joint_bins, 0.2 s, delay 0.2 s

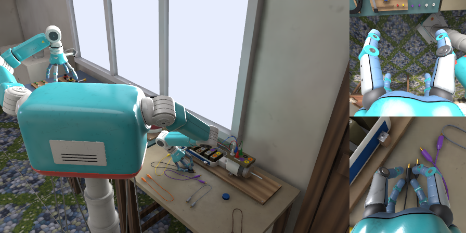R joints 28 45 -68 96 31 -107 -64, 299 -398 18, -13 -65 -75, -59 66 -47, 25, tips 0 -21 123, 22 0 123, 0 18 121, -18 0 121. L joints 78 62 -41 108 -77 115 -24, 405 260 474, 1 0 -100, 0 -100 0, 126, tips 0 73 123, 73 0 123, 0 -73 123, -73 0 123. Torso joints 569. Base. Camera -930 -368 1046, 86 4 -50, 5 -100 2

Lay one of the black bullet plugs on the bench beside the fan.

128 128 128 128 128 128 128 28 128 131 128 126 128 128 128 126 128 130 128 128 128 128 128 128 128 128 128 255 128 128 128 128 128 128 128 128 128 128 128 128 128 128 128 128
